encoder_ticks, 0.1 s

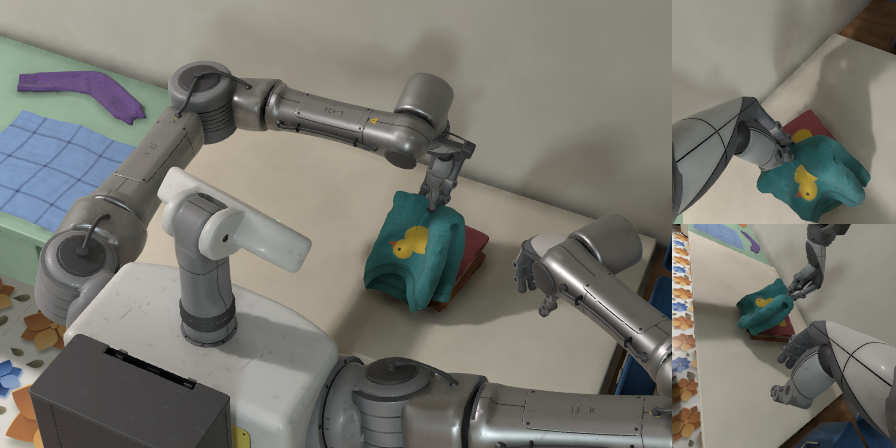R joints 73 103 -70 140 95 -43 12, 489 -307 963, 0 0 -100, 70 71 0, 37, tips 14 24 134, 25 77 135, 6 78 135, -11 78 132. L joints 91 27 -69 97 74 -90 80, 622 -90 957, -29 4 -96, -95 14 29, 0, tips 17 -42 135, 26 -55 136, 10 -58 137, -11 -51 131. Torso joints 606. Base. Camera -694 -507 2219, 66 30 -69, 43 -90 2
2882,3220,1254,3640,3130,1561,2182,37,14,24,134,25,77,135,6,78,135,-11,78,132,3080,2351,1263,3153,2887,1024,2955,0,17,-42,135,26,-55,136,10,-58,137,-11,-51,131,606,0,0,2048

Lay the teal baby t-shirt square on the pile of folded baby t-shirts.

2882,3220,1255,3641,3130,1561,2182,37,14,24,134,25,77,135,6,78,135,-11,78,132,3077,2342,1263,3125,2900,1026,2935,0,22,-81,115,19,-32,125,6,-43,130,-11,-52,131,606,0,0,2048
